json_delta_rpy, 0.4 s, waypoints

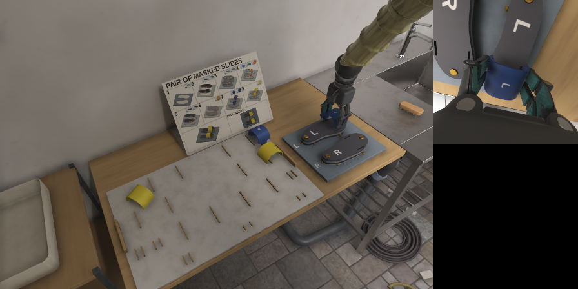R 376 -834 86, 0 0 -100, 80 -60 0, 70. Base. Camera 392 133 853, 33 -62 -71, -91 -41 -7

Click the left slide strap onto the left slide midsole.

{"arm": {"position": {"x": -0.8, "y": 1.8, "z": -8.0}, "rotation": {"roll": 0.1, "pitch": 0.0, "yaw": 0.0}, "grip": 0.55}, "base": {"forward": -0.3, "left": 0.1, "turn_left": 0.0}}
